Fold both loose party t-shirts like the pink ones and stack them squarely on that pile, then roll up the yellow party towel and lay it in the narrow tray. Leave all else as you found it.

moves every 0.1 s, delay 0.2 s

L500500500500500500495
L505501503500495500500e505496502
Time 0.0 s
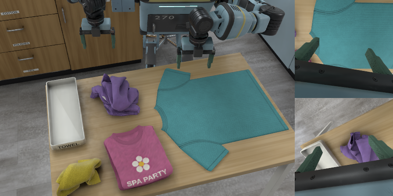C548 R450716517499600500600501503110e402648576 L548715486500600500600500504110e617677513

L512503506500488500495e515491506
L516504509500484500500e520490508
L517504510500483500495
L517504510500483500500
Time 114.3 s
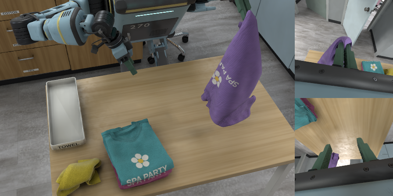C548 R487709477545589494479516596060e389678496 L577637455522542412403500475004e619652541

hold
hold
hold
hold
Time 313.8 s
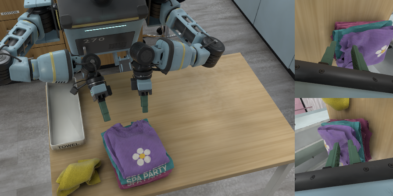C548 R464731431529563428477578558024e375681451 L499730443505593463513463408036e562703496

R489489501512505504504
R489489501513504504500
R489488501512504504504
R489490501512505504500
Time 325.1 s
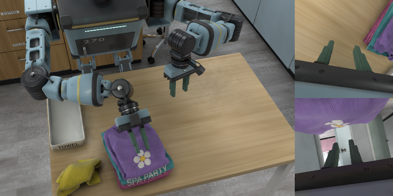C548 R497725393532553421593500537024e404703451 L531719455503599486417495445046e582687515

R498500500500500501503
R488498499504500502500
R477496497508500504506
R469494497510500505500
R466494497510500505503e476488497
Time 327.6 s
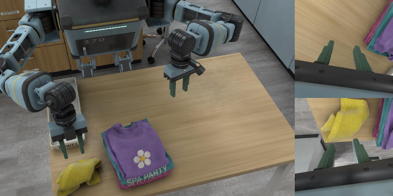C548 R440727391508594467592506539045e373693451 L532719455503599486417495445046e582687515

hold
R499505504504496502500
R497510509508493504500
R496513512509492504500
R496514513509491504500
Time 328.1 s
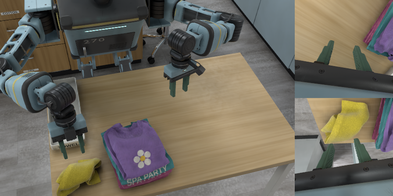C548 R440728392508595471590506543047e374693451 L531719455503599486417495445046e582687514

R496515514509491504500
R496515514509491504500
R496513513509492505500
R496511511509492504500
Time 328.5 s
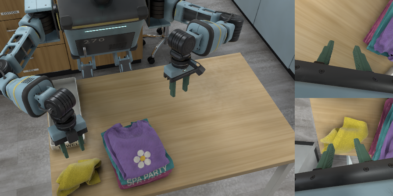C548 R438734398505599485583504555047e374695451 L531719455503599486417495445046e582687514

R498506506
R499502501502499501500
hold
hold
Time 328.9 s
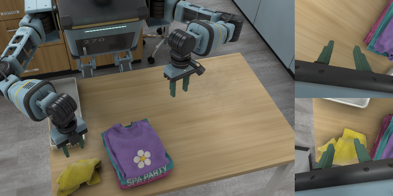C548 R437738402502600495578502563047e376697450 L532719455503599486417495445046e582687515

R502507501500506500500
R504515501501511500497
R505520501502513500500e504505500
R506521500502513500500e506507500
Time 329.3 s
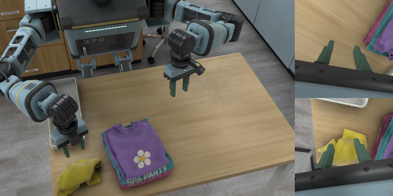C548 R438740402501600496581502558047e376697450 L531719455503599486417495445046e582687514

R505520500501513500500e506510500
R504521501502513500500e506511500
R503519501502513500500e505508500
R503518501501512500500
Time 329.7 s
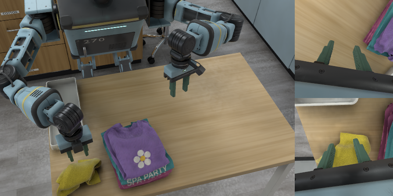C548 R440750402500600499592501539044e379702450 L532719455503599486417495445046e582687515

R502515501501508500500
R500514500
R500511499
R500510500
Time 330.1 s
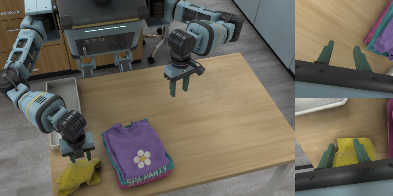C548 R441756403500600500596500527044e381705450 L532719455503599486417495445046e582687515

hold
R499502500500500500497
R499503500500500500500
hold
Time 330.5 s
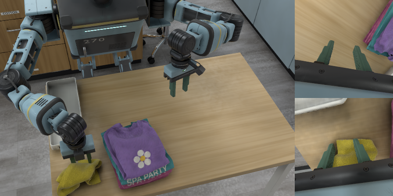C548 R441759403500600500596500527044e381706451 L531719455503599486417495445046e582687515

R499502500
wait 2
R500502500500500501494
R501502501500500501490
R502502501
R501503501500500500490
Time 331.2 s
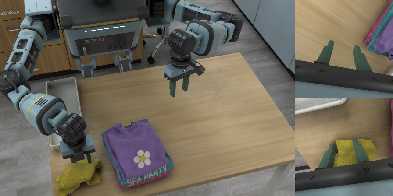C548 R441759403500600500596500527031e381707451 L532719455503599486417495445046e582687515

R502502501
R502502500500500501496
R503503501
R503503501501500500494
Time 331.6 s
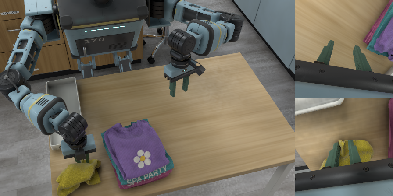C548 R442759403501600500596500527017e381707451 L531719455503599486417495445046e582687515

R503503501
R503503501500499500496
R504503501
R503503501
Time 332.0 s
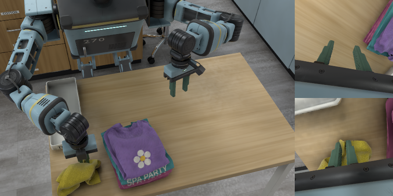C548 R443759403500600500596500527008e382707451 L531719455503599486417495445046e582687515

R503503501
hold
R502503501
hold
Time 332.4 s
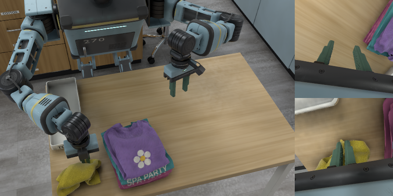C548 R444759403500600499596500527007e383707450 L531719455503599486417495445046e582687515

hold
hold
R500492498498495501500
R499480495496489501500
R498471493495487500500
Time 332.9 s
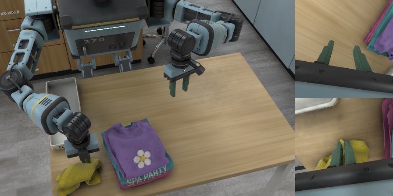C548 R444759403500600499596500527007e383707450 L531719455503599486417495445046e582687515

R497467492494487500500
R498464492494487500500
R498462493494487500495e494478499
R498461494495487500500
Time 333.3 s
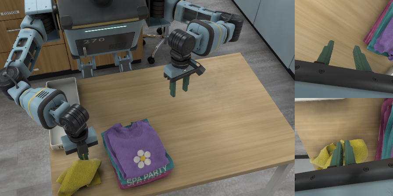C548 R444748401500600492590503544006e382702450 L532719455503599486417495445046e582687515

R497461494495487500500
R498462495494487500500
R498463496494488500500
R498463498494488501500
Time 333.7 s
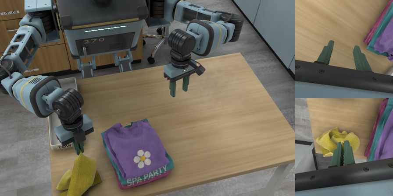C548 R443729397503599483578508562004e379691450 L532719455503599486417495445046e582687515

R498463499493488501500
R499463499492488501500e494481503
R499462499492488501500e494480503
R499461501492487501500e494480504
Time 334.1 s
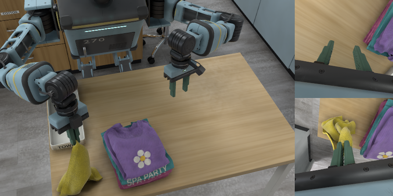C548 R442713397506596474566515574004e377684451 L532719455503599486417495445046e582687515

R498462501492488501500
R498458501491488500500
R498460502492488501500
R499461503492488501500
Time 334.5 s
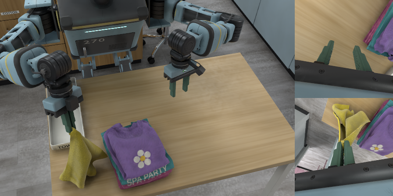C548 R441698397510593466553524581004e375677452 L532719455503599486417495445046e582687514

R500461503492488501500
R499462503492488501500
R499463503492488501500
R499465503492488501500e496484506
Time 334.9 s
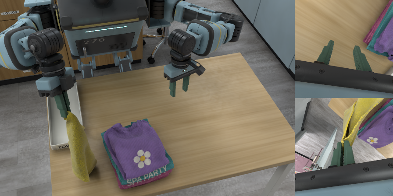C548 R441681398516589457537535586004e374671454 L532719455503599486417495445046e582687514

R500465504492488500500
R500467504491488500500
R500470504491488501500
R500473505492488501500
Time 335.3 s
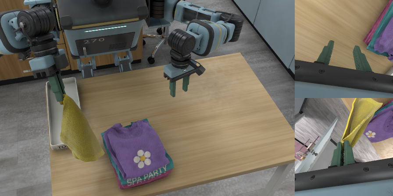C548 R440665399524583450521545587004e372664456 L532719455503599486417495445046e582687515

R500476505493489501500
R500486503495493500500
R500495501
hold
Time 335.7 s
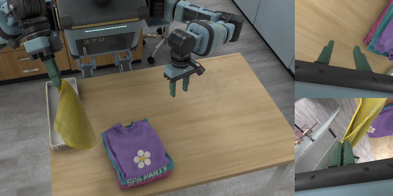C548 R440652402533577445504557582004e371661458 L532719455503599486417495445046e582687515

hold
hold
hold
hold
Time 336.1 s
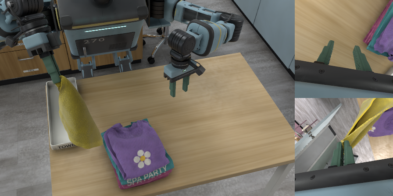C548 R440652402534577445504557582004e371661458 L532719455503599486417495445046e582687515

hold
hold
hold
hold
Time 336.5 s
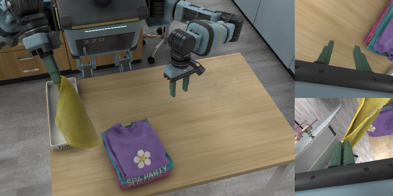C548 R440652402534577445504557582004e371661458 L532719455503599486417495445046e582687515

hold
hold
hold
hold
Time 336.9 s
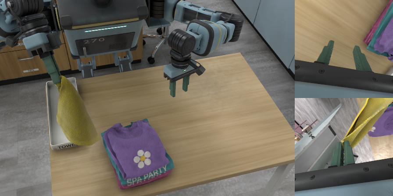C548 R440652402534577445504557582004e371661458 L532719455503599486417495445046e582687515

hold
hold
hold
hold
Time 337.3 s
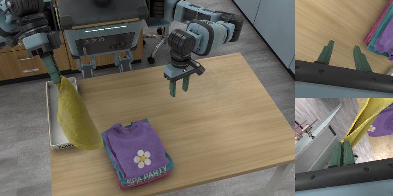C548 R441652402534577445504557582004e371661458 L532719455503599486417495445046e582687515

hold
hold
hold
hold
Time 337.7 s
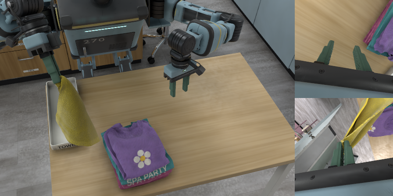C548 R441652402534577445504557582004e371661458 L532719455503599486417495445046e582687515

hold
hold
hold
hold
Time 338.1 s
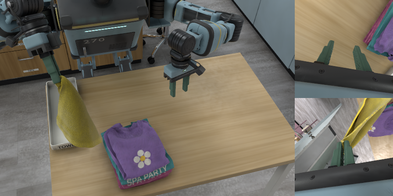C548 R441652402534577445504557582004e371661458 L532719455503599486417495445046e582687515

hold
hold
hold
hold
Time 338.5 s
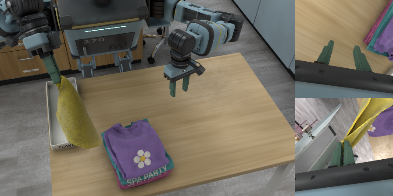C548 R440652402534577445504557582004e371661458 L532719455503599486417495445046e582687515

hold
hold
hold
hold
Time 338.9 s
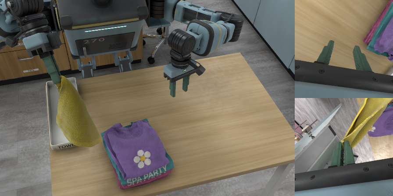C548 R440652402534577445504557582004e371661458 L532719455503599486417495445046e582687515

hold
hold
hold
hold
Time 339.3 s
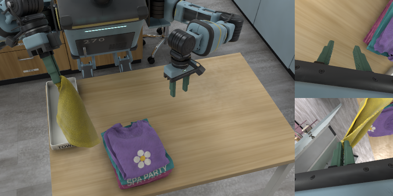C548 R440652402534577445504557582004e371661458 L532719455503599486417495445046e582687515

hold
hold
hold
hold
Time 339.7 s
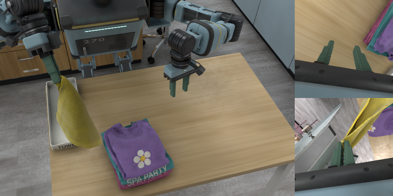C548 R440652402534577445504557582004e371661458 L532719455503599486417495445046e582687515

hold
hold
hold
R500499500 L500497496495505501500
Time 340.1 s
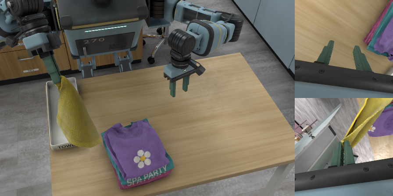C548 R440652402534577445504557582004e371661458 L532719455503599486417495445046e582687515

R501498500 L499494492489510503500
L499493491486511503500
R501498500 L499492490486511503503
R500497500 L499491490486512503500
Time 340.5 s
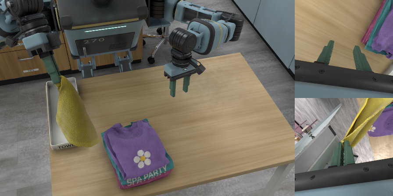C548 R441651401534577445504557582004e371660458 L531718453500598478413489452046e583688517

R500497500 L499490490486512504500
R501497501 L499490489486511504500
R501497501 L498490489487512503500
R501497500 L498489489487512503500
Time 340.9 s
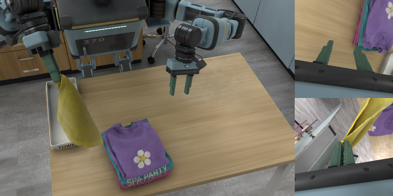C548 R441650402534577445504557582004e371660458 L531714449490591459407477471049e587690523

R501497500 L499488489486511503503
R501497500 L499488489486511503500
R501497500 L499488489486511504500
R501497500 L498488489486512504500
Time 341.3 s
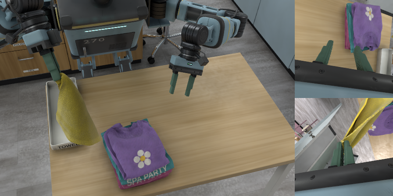C548 R441649402534577445504557582004e373659458 L530709443477579443405469496052e591693530

R501497500 L498488489487512503500
R501496500 L498487489487511503500
R501496500 L498487489486511504503e502504507
R501497501 L499487490486512504500
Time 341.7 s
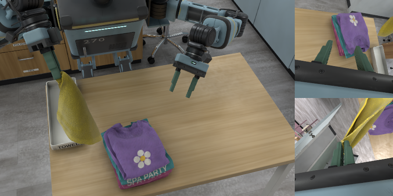C548 R442648402534577445504557582004e374658458 L530703439462565434408466519052e592697534

R501497501 L499487490486512503500
R501497500 L498487490487511503500
R501497500 L498487490486511503500
R501497500 L498487491486512504500
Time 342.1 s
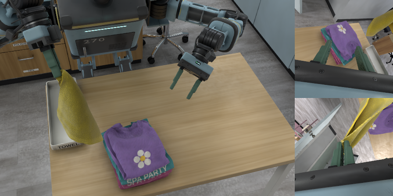C548 R442646402534577445504557582004e374657459 L529699435449550430414467540055e593698536

R501497500 L499487492486512504500
R501497500 L499487492486511503500
R500497500 L499488492486511503503
R500497500 L498489493486511503500
